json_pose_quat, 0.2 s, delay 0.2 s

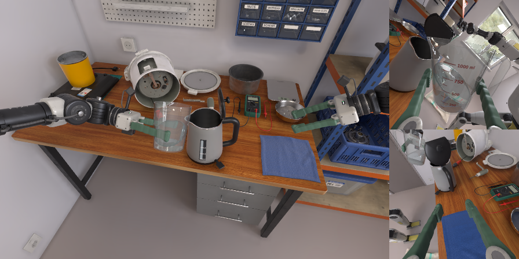R 771 -229 972, 9 79 -61, 99 -12 0, 60. L 629 189 979, 0 -99 -17, -83 -10 55, 115. Camera 195 17 1457, 68 14 -72, 20 -98 0
{"right": {"position": [0.771, -0.229, 0.972], "rotation": [0.294, -0.670, -0.596, -0.331], "gripper": 0.060}, "left": {"position": [0.629, 0.189, 0.979], "rotation": [0.568, 0.676, -0.358, 0.302], "gripper": 0.115}}

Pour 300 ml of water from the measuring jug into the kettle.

{"right": {"rotation": [0.294, -0.670, -0.596, -0.332]}, "left": {"position": [0.615, 0.132, 0.993], "rotation": [0.608, 0.669, -0.372, 0.212], "gripper": 0.105}}
